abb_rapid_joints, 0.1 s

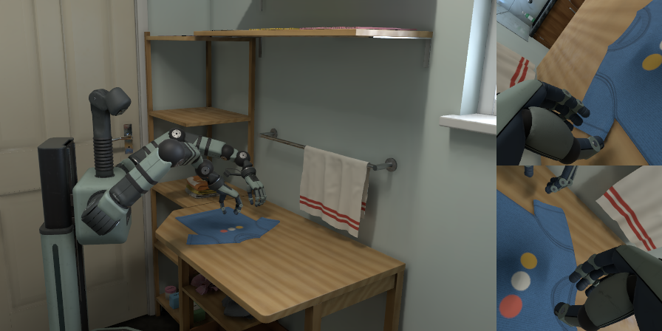R joints 134 2 68 97 66 -4 0, 505 30 93, 1 -1 -100, 100 7 1, 27, tips 13 19 104, 18 59 105, 3 59 105, -11 60 102. L joints 126 29 29 70 -1 -47 -71, 623 183 70, 4 -10 -99, -46 88 -11, 25, tips 13 -20 105, 18 -58 106, 3 -58 105, -11 -59 102. Torso joints 508. Base. Camera 343 -1708 726, 13 96 -25, 99 -13 1
T_ROB_R: MoveAbsJ [134.0,2.2,67.8,96.7,65.7,-3.6,0.5], vmax, fine, tool0;
T_ROB_R: g_MoveTo 27.3;
T_ROB_R: Set_thumb [12.8,19.1,104.0];
T_ROB_R: Set_index [17.9,58.9,105.0];
T_ROB_R: Set_middle [3.4,59.2,105.0];
T_ROB_R: Set_ring [-10.6,59.9,101.9];
T_ROB_L: MoveAbsJ [126.4,28.7,29.3,69.5,-0.8,-47.1,-71.0], vmax, fine, tool0;
T_ROB_L: g_MoveTo 25.3;
T_ROB_L: Set_thumb [12.9,-20.4,104.5];
T_ROB_L: Set_index [17.9,-58.4,105.6];
T_ROB_L: Set_middle [3.4,-58.2,105.3];
T_ROB_L: Set_ring [-10.6,-59.3,101.8];
Set_torso [507.9];
Set_base [0.0,0.0,0.0];

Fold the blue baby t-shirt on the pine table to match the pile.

T_ROB_R: MoveAbsJ [134.8,0.8,67.8,98.6,70.6,-4.4,9.9], vmax, fine, tool0;
T_ROB_R: g_MoveTo 27.5;
T_ROB_R: Set_thumb [12.1,18.9,103.8];
T_ROB_R: Set_middle [3.3,59.9,105.0];
T_ROB_R: Set_ring [-10.6,60.1,102.0];
T_ROB_L: MoveAbsJ [125.9,26.4,29.9,69.5,0.8,-44.5,-68.3], vmax, fine, tool0;
T_ROB_L: g_MoveTo 25.2;
T_ROB_L: Set_thumb [13.0,-20.4,104.6];
T_ROB_L: Set_index [17.9,-58.3,105.6];
T_ROB_L: Set_middle [3.3,-57.9,105.4];
T_ROB_L: Set_ring [-10.6,-59.2,101.9];
Set_base [0.0,0.1,0.0];
